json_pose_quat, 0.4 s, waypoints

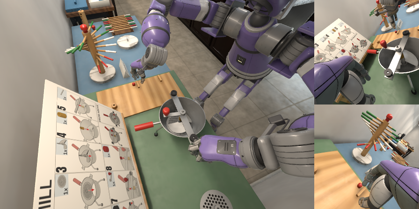R 567 -245 912, 2 -1 -100, 10 -99 1, 28, tips 15 25 125, 24 68 126, 6 68 125, -10 40 66. L 633 220 1008, 0 0 -100, -55 84 0, 35, tips 15 -22 124, 23 -72 126, 6 -71 125, -10 -40 66. Base. Camera 823 220 1448, -35 -44 -83, -78 63 0
{"right": {"position": [0.567, -0.245, 0.912], "rotation": [0.007, 0.999, 0.050, 0.007], "gripper": 0.028, "thumb": [0.015, 0.025, 0.125], "index": [0.024, 0.068, 0.126], "middle": [0.006, 0.068, 0.125], "ring": [-0.010, 0.040, 0.066]}, "left": {"position": [0.633, 0.220, 1.008], "rotation": [0.000, -0.285, 0.959, -0.002], "gripper": 0.035, "thumb": [0.015, -0.022, 0.124], "index": [0.023, -0.072, 0.126], "middle": [0.006, -0.071, 0.125], "ring": [-0.010, -0.040, 0.066]}, "base": [0.000, 0.000, 0.000]}

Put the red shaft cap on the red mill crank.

{"right": {"position": [0.570, -0.309, 0.868], "rotation": [0.002, 0.998, -0.063, 0.004]}, "left": {"position": [0.634, 0.220, 1.008], "index": [0.024, -0.072, 0.125]}}
